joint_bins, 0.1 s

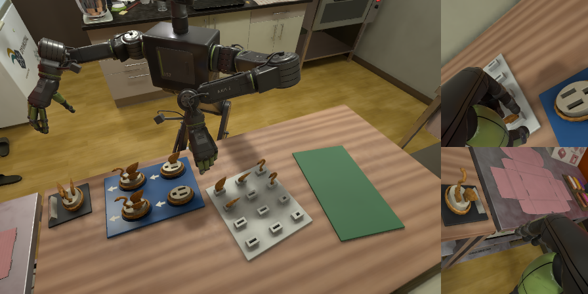R joints 78 57 -52 114 -117 96 -129, 493 -268 197, 1 0 -100, 100 -8 1, 96, tips 15 -12 123, 21 106 124, 4 106 125, -13 107 122, -28 104 102. L joints 119 46 -119 118 68 -87 113, 480 245 120, 3 0 -100, -74 -67 -2, 9, tips 15 -30 124, 15 -64 126, 6 -44 74, -10 -40 66, -21 -39 60. Torso joints 370. Base. Camera 912 444 728, -65 -19 -73, -30 95 2

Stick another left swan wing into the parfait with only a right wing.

128 128 128 128 128 128 128 255 128 128 128 128 128 128 128 128 128 128 128 128 128 128 128 126 137 128 115 130 134 111 25 128 128 128 128 128 128 128 128 128 128 128 128 128 128 128 128 128 128 128
